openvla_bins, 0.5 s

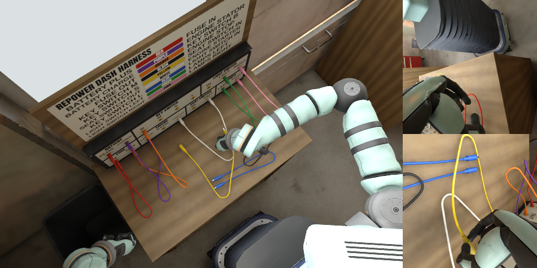R 84 2 1053, 13 -44 89, -75 54 38, 0, tips 16 29 90, 16 46 92, 6 38 53. L -234 283 887, -38 -20 90, -91 -11 -40, 10, tips 14 -23 90, 14 -56 91, 5 -36 63. Base. Camera 1075, 0 -31 -95

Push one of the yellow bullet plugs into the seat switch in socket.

74 89 166 130 133 103 0 128 128 128 128 128 128 128 128 128 128 128 128 128 128 128 33 128 128 128 128 128 128 128 128 128 128 128 128
